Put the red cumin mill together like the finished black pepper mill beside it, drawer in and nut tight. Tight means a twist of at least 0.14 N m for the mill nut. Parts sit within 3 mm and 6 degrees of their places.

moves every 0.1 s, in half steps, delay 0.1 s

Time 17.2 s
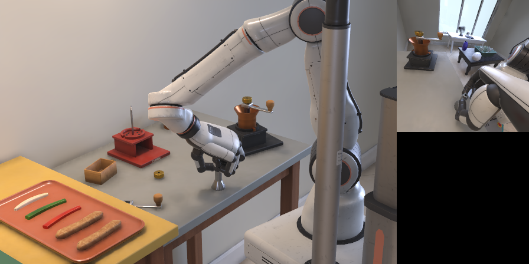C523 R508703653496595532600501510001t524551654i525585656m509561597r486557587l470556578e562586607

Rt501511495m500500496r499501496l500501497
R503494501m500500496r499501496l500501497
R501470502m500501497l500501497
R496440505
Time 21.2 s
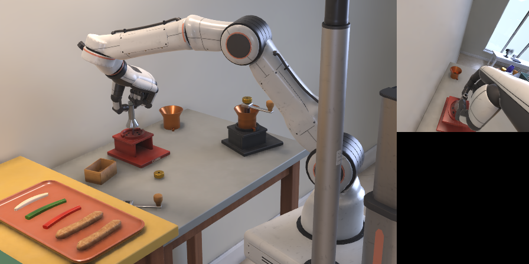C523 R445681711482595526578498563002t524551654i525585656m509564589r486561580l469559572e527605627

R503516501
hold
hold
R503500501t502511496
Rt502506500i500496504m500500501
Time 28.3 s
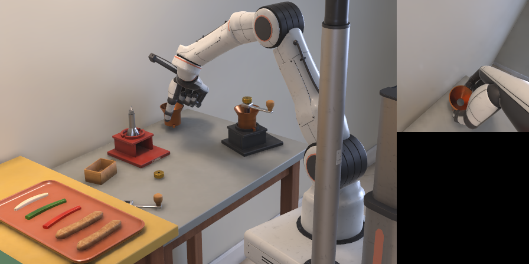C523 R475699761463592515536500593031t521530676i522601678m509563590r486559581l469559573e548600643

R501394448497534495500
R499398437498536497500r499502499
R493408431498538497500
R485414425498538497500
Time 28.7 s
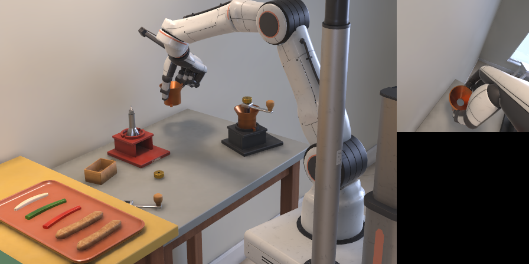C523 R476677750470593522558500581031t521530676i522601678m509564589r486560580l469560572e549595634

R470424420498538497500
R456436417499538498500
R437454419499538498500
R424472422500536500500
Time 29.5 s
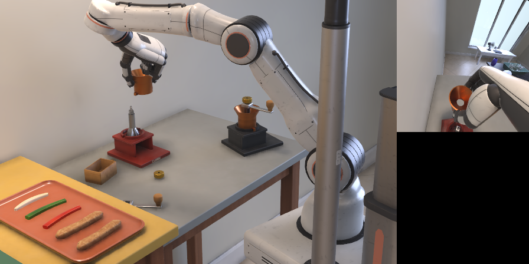C523 R454658719487592536593499537031t521530676i522601678m509564589r485561579l469560572e525608631

R476514468
R493502488498500501500
hold
hold
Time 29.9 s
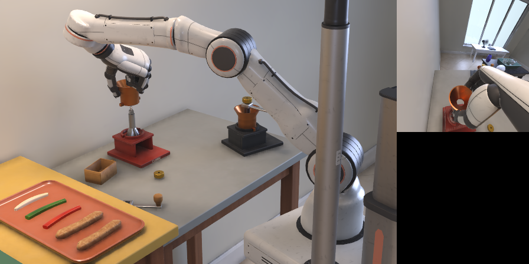C523 R446663711488592538595499532031t521530676i522601678m509564589r485561579l469560572e518613630

hold
hold
R503496498
hold
R503496498t503519496
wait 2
R504510500
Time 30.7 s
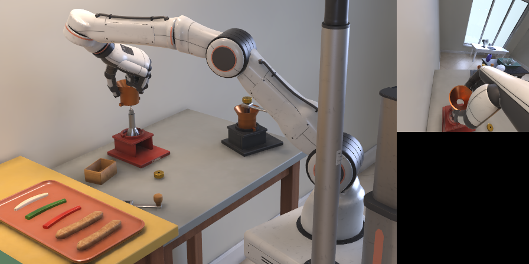C523 R446663710488592537595499532031t522530676i522601678m509564589r485561579l469560572e518613630

R507528500
R505548501
R504562500
R503566498
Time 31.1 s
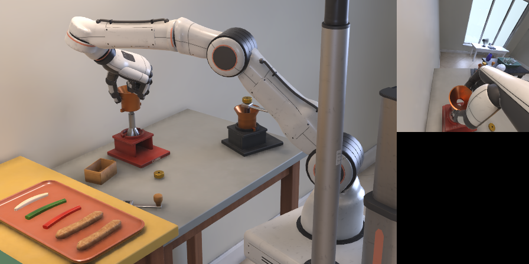C523 R447669711488592537595500532031t522530676i522601678m509564589r485561579l469560572e519613630

R503562498
R502550499
R503540498
R503530498
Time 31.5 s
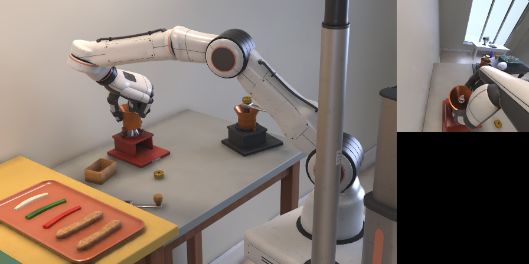C523 R447682711488592537595499532031t522530676i522601678m509564589r485561579l469560572e518614630

R503518498
R503508501
hold
hold
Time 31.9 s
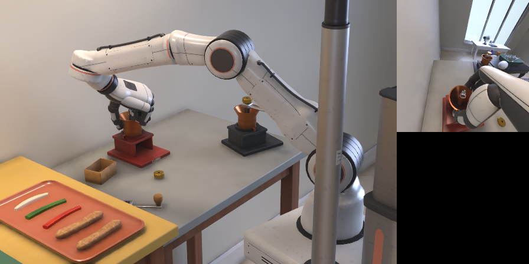C523 R447689711488592537595500532031t522530676i522601678m509564589r485561579l469560572e517614630

Rt502515498i501486497
R503500498t500505499i500495499
Rt500499500i500501500
Rt500499500
Rt500499500i500502500
R503498501t500498500i500502500
Rt500494500i500507500m500499503r500499502l500499502
Rt500493500i500507500m500499508
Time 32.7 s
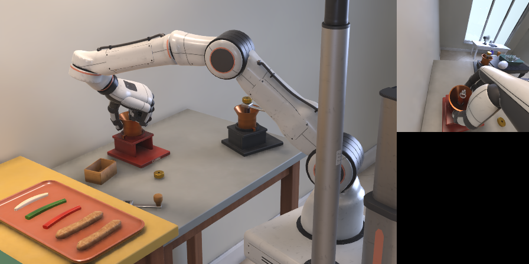C523 R447689710488592537595500532035t522527676i522603678m509564589r485561579l469560572e517614630

Rt500496500m500497510r500497508l500498505
Rm500499510r500498505l501497508
Rm500500503r501496506l501499505
Rt499501500m500500504r501497505l501501504
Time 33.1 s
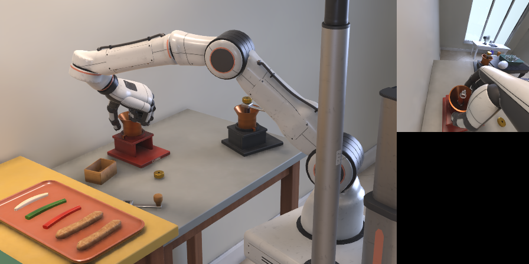C523 R447689711488592537595500532043t522521676i522611678m509561600r486558586l468557578e517614630

Rm500501505l501500502
Rm500501506r500500503l500500502
Rm500501506l500499502
Rr499501502
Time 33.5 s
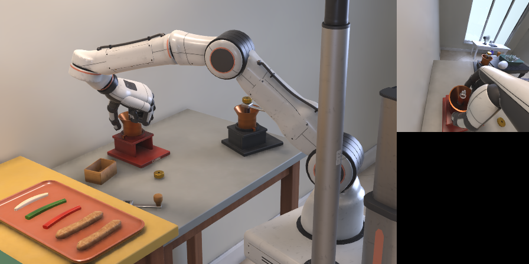C523 R447689710488592536595500532043t521522676i522611678m509562604r487555591l469557582e517614630

hold
R503500498r500501502l501499501
R510490482m500500501r500501501
R515478463t500497500i500503500
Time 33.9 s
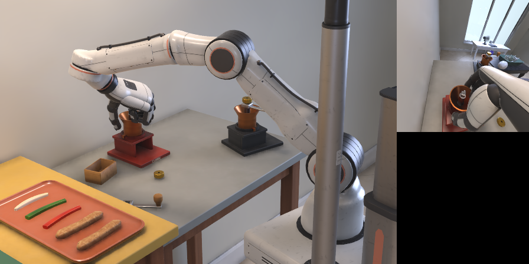C523 R447688710488592536595500532043t521522676i522611678m509562608r486556593l469556584e517614630

R513466452m500500499
R509460450m500500498
R492446453499498498500m500500497
R478438460500494496500
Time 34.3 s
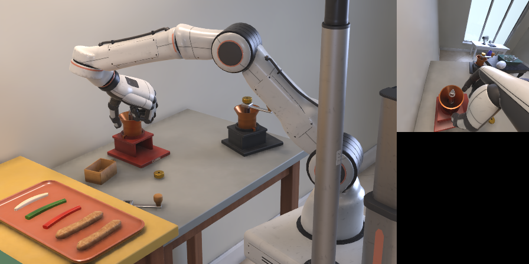C523 R449682701487592537595500533047t521520676i522613678m509562607r486557594l470556584e522608625

R477454474498484492500
R486474488496472486500
R491486496495466484500
R491490496493464485500
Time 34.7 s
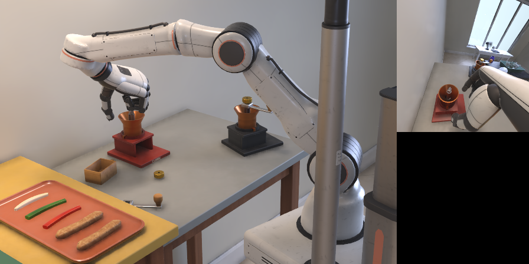C523 R444673695489593534590495544047t521519676i522614678m509562605r486557594l470556584e522607622

R490490495494464487500
R491490494494466487500
R491492494495466489500
R490496495495464489500
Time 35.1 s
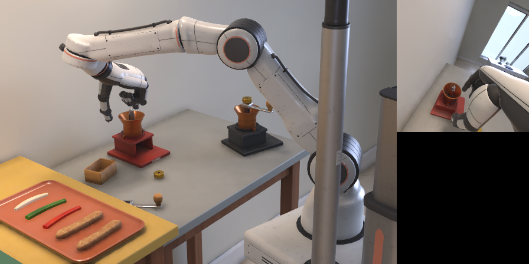C523 R442671694491596528576488564047t521519676i522614678m509562605r486557594l470556584e524605620

R490498495494464490500
R490500495494466490500
R490500495493464493500
R492502495493464493500
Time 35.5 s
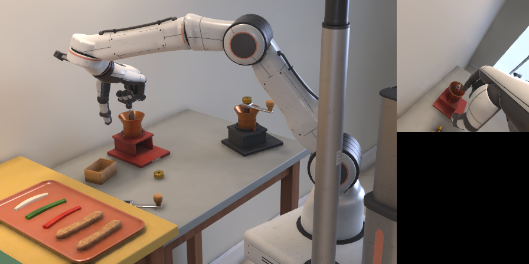C523 R439672692495598521552485584047t521519676i522614678m509562605r486557594l470556584e528602618

R493504497493464493500
R491506496493464493500
R493506497492464495500
R493508497492464495500
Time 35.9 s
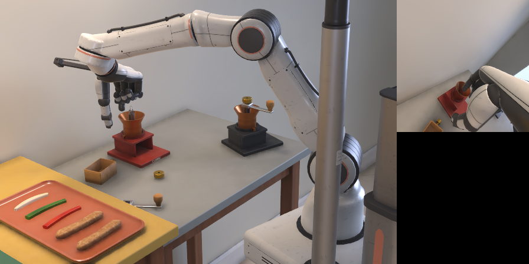C523 R437673691497599514526487596047t521519676i522614678m509562605r486557594l470556584e532599618

R493508497492464495500
R493508497491464496500
R496508498491464496500
R496506498492464498500
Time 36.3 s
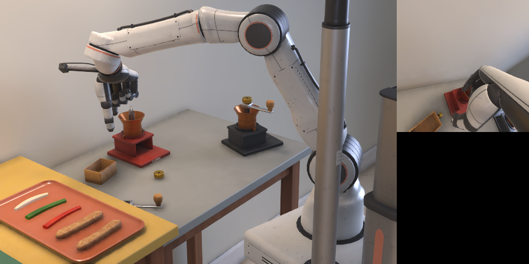C523 R435675690499600508502492600047t521519676i522614678m509562605r486557594l470556584e537596618

R496508498490464499500
R495508499490464499500
R495508499490464499500
R496510498490466499500
